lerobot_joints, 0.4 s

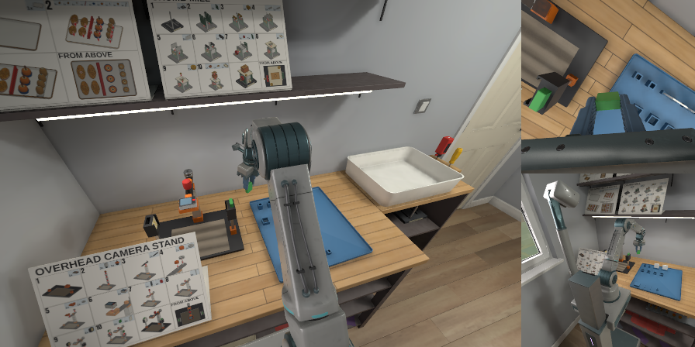R joints 2 36 -5 83 10 55 -47, 662 -27 229, 12 8 -99, 60 -80 0, 32. Torso joints 608. Base. Camera 7 124 775, 77 -24 -59, -30 -96 0
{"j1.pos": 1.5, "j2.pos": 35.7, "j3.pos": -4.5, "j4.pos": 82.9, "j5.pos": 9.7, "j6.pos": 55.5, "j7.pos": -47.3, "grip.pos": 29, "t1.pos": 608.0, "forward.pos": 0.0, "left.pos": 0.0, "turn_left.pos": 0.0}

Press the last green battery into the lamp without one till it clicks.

{"j1.pos": -4.8, "j2.pos": 29.5, "j3.pos": -0.9, "j4.pos": 83.2, "j5.pos": 6.9, "j6.pos": 61.6, "j7.pos": -47.8, "grip.pos": 0, "t1.pos": 608.0, "forward.pos": -0.1, "left.pos": 0.0, "turn_left.pos": 0.0}
